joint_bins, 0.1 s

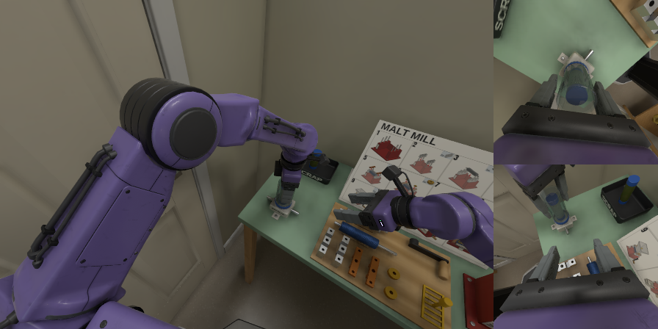R joints 76 75 101 126 79 53 -24, 488 -154 155, 38 60 -70, 85 -53 0, 66. L joints 132 -14 24 78 6 -63 149, 537 13 102, 0 0 -100, -99 -15 0, 68. Torso joints 724. Base. Camera 128 23 622, 67 20 -72, 28 -96 0

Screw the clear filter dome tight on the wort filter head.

128 128 128 128 128 128 128 179 127 128 127 127 129 127 130 183 128 128 128 128
